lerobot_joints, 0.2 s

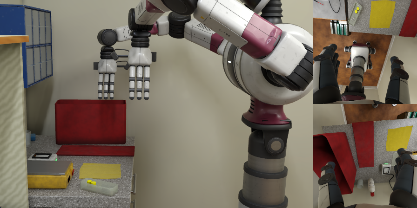R joints 122 44 47 76 -63 -77 -70, 593 -380 257, -1 1 -100, 0 100 1, 126, tips 0 -84 140, 23 82 142, 0 82 142, -23 82 142. L joints 126 5 69 90 125 75 -15, 458 -52 321, 0 0 -100, 0 -100 0, 126, tips 0 76 145, 23 -74 147, 0 -74 147, -23 -74 147. Torso joints 255. Camera 449 1183 516, -4 -98 -19, -100 3 3
{"right_j1.pos": 122.1, "right_j2.pos": 44.3, "right_j3.pos": 46.7, "right_j4.pos": 75.9, "right_j5.pos": -62.5, "right_j6.pos": -76.6, "right_j7.pos": -70.0, "right_grip.pos": 100, "right_thumb_x.pos": 0.0, "right_thumb_y.pos": -84.5, "right_thumb_z.pos": 139.8, "right_index_x.pos": 23.0, "right_index_y.pos": 82.5, "right_index_z.pos": 141.9, "right_middle_x.pos": 0.0, "right_middle_y.pos": 82.5, "right_middle_z.pos": 141.9, "right_ring_x.pos": -23.0, "right_ring_y.pos": 82.5, "right_ring_z.pos": 141.9, "left_j1.pos": 125.6, "left_j2.pos": 4.5, "left_j3.pos": 68.8, "left_j4.pos": 90.3, "left_j5.pos": 124.8, "left_j6.pos": 74.8, "left_j7.pos": -15.4, "left_grip.pos": 100, "left_thumb_x.pos": 0.0, "left_thumb_y.pos": 75.7, "left_thumb_z.pos": 144.9, "left_index_x.pos": 23.0, "left_index_y.pos": -74.1, "left_index_z.pos": 146.5, "left_middle_x.pos": 0.0, "left_middle_y.pos": -74.1, "left_middle_z.pos": 146.5, "left_ring_x.pos": -23.0, "left_ring_y.pos": -74.1, "left_ring_z.pos": 146.5, "t1.pos": 255.4}

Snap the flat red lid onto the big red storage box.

{"right_j1.pos": 116.5, "right_j2.pos": 40.3, "right_j3.pos": 49.1, "right_j4.pos": 68.4, "right_j5.pos": -62.0, "right_j6.pos": -75.6, "right_j7.pos": -72.2, "right_grip.pos": 100, "right_thumb_x.pos": 0.0, "right_thumb_y.pos": -84.3, "right_thumb_z.pos": 139.1, "right_index_x.pos": 23.0, "right_index_y.pos": 82.3, "right_index_z.pos": 141.2, "right_middle_x.pos": 0.0, "right_middle_y.pos": 82.3, "right_middle_z.pos": 141.2, "right_ring_x.pos": -23.0, "right_ring_y.pos": 82.3, "right_ring_z.pos": 141.2, "left_j1.pos": 125.5, "left_j2.pos": 4.6, "left_j3.pos": 68.8, "left_j4.pos": 90.4, "left_j5.pos": 124.8, "left_j6.pos": 74.7, "left_j7.pos": -15.4, "left_grip.pos": 100, "left_thumb_x.pos": 0.0, "left_thumb_y.pos": 75.7, "left_thumb_z.pos": 144.9, "left_index_x.pos": 23.0, "left_index_y.pos": -74.1, "left_index_z.pos": 146.5, "left_middle_x.pos": 0.0, "left_middle_y.pos": -74.1, "left_middle_z.pos": 146.5, "left_ring_x.pos": -23.0, "left_ring_y.pos": -74.1, "left_ring_z.pos": 146.5, "t1.pos": 256.1}
